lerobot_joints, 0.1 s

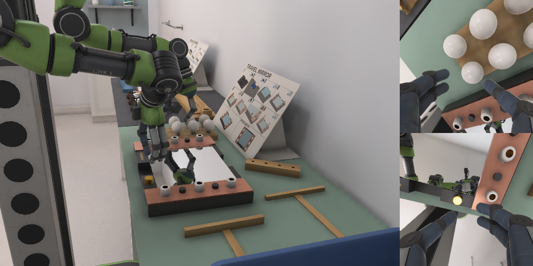R joints -13 -35 112 40 -84 76, 195 -123 132, 0 0 -100, 34 -94 0, 31, tips 0 -24 145, 12 23 146, -12 23 146. L joints 8 -17 98 20 -66 125, 346 249 106, -19 17 -97, 73 -64 -26, 52, tips 0 35 145, 12 -34 147, -12 -34 146. Torso joints 837. Base. Camera 90 -908 505, 27 89 -37, 96 -28 3
{"right_j1.pos": -13.1, "right_j2.pos": -35.0, "right_j3.pos": 111.9, "right_j4.pos": 39.7, "right_j5.pos": -84.0, "right_j6.pos": 76.4, "right_grip.pos": 24, "right_thumb_x.pos": 0.0, "right_thumb_y.pos": -24.4, "right_thumb_z.pos": 145.1, "right_index_x.pos": 11.5, "right_index_y.pos": 23.4, "right_index_z.pos": 146.3, "right_middle_x.pos": -11.5, "right_middle_y.pos": 23.3, "right_middle_z.pos": 146.2, "left_j1.pos": 7.8, "left_j2.pos": -16.9, "left_j3.pos": 98.3, "left_j4.pos": 20.5, "left_j5.pos": -65.8, "left_j6.pos": 125.1, "left_grip.pos": 41, "left_thumb_x.pos": 0.0, "left_thumb_y.pos": 35.1, "left_thumb_z.pos": 145.0, "left_index_x.pos": 11.5, "left_index_y.pos": -33.9, "left_index_z.pos": 146.8, "left_middle_x.pos": -11.5, "left_middle_y.pos": -34.1, "left_middle_z.pos": 146.4, "t1.pos": 836.7, "forward.pos": 0.0, "left.pos": 0.0, "turn_left.pos": 0.0}

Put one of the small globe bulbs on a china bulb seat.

{"right_j1.pos": -13.1, "right_j2.pos": -35.0, "right_j3.pos": 111.9, "right_j4.pos": 39.7, "right_j5.pos": -83.9, "right_j6.pos": 76.4, "right_grip.pos": 24, "right_thumb_x.pos": 0.0, "right_thumb_y.pos": -24.5, "right_thumb_z.pos": 145.1, "right_index_x.pos": 11.5, "right_index_y.pos": 24.2, "right_index_z.pos": 146.2, "right_middle_x.pos": -11.5, "right_middle_y.pos": 23.1, "right_middle_z.pos": 146.1, "left_j1.pos": 7.6, "left_j2.pos": -16.7, "left_j3.pos": 97.4, "left_j4.pos": 20.5, "left_j5.pos": -65.0, "left_j6.pos": 125.0, "left_grip.pos": 42, "left_thumb_x.pos": 0.0, "left_thumb_y.pos": 35.3, "left_thumb_z.pos": 145.1, "left_index_x.pos": 11.5, "left_index_y.pos": -34.3, "left_index_z.pos": 146.8, "left_middle_x.pos": -11.5, "left_middle_y.pos": -34.2, "left_middle_z.pos": 146.3, "t1.pos": 836.7, "forward.pos": 0.0, "left.pos": -0.1, "turn_left.pos": 0.0}
